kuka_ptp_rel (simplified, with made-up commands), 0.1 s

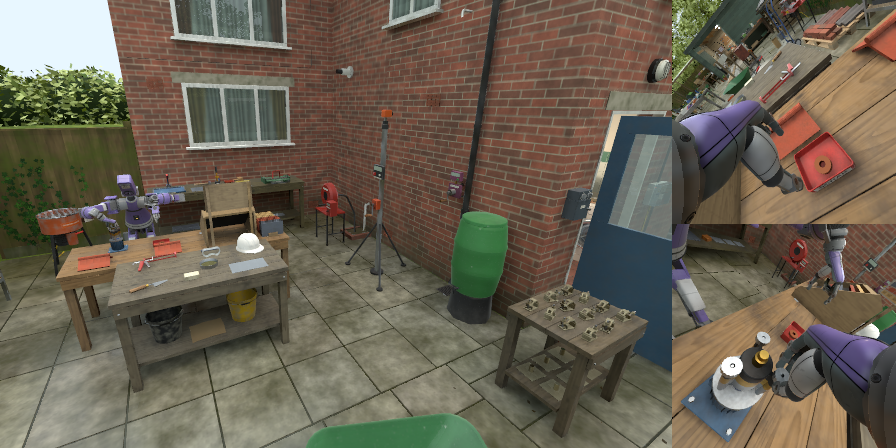R joints 127 39 -82 72 125 -87 -68, 555 -138 977, 0 1 -100, -23 97 1, 19, tips 16 30 124, 24 64 125, 6 63 125, -10 40 64. L joints 140 66 -88 127 69 -85 60, 495 231 1003, 3 9 -100, -100 -1 -3, 49, tips 15 -3 124, 15 -90 125, 6 -44 74, -10 -40 66. Torso joints 333. Base. Camera 4045 544 2097, -85 40 -34, 42 91 1

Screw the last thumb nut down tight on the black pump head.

R: PTP_REL {A1 0.94, A2 3.65, A3 -2.12, A4 6.34, A5 -2.78, A6 7.72, A7 11.29}
R: GRIP(3.5)
R: SET_ring({ring_x 0.0, ring_y 0.0, ring_z -1.8})
L: PTP_REL {A1 -0.37, A2 0.03, A3 -0.28, A4 0.06, A5 -0.38, A6 0.30, A7 0.14}
SET_torso({t1 2.7})
